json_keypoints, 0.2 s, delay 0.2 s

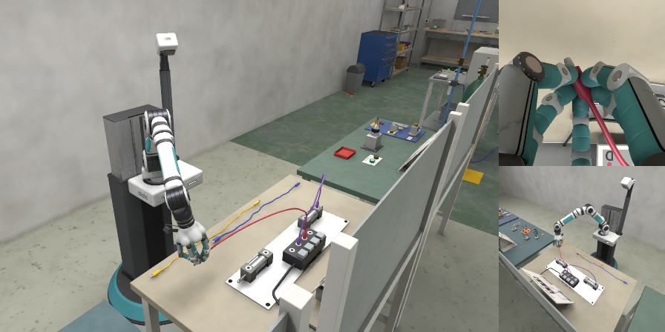R 646 -271 109, 23 14 -96, 58 78 25, 17, tips 0 -20 144, 13 -5 146, 11 11 144, -10 11 145, -11 -4 146. Base. Camera 1399 -951 1009, -55 69 -46, 77 64 3
{"arm": {"points": [618.2, -287.7, 224.7, 635.5, -286.0, 104.5, 657.0, -256.8, 113.8], "thumb": [0.0, -20.1, 144.2], "index": [12.7, -4.8, 146.1], "middle": [10.8, 11.2, 144.3], "ring": [-9.6, 10.9, 145.3], "little": [-11.4, -4.3, 146.4]}, "base": [0.0, 0.0, 0.000]}

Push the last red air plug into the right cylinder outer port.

{"arm": {"points": [628.8, -272.1, 214.7, 684.1, -236.2, 113.8, 696.6, -223.6, 127.6], "thumb": [0.0, -7.0, 136.9], "index": [-12.2, 3.5, 128.1], "middle": [-4.2, -6.2, 129.6], "ring": [6.6, -8.3, 128.5], "little": [14.5, 5.1, 127.3]}}
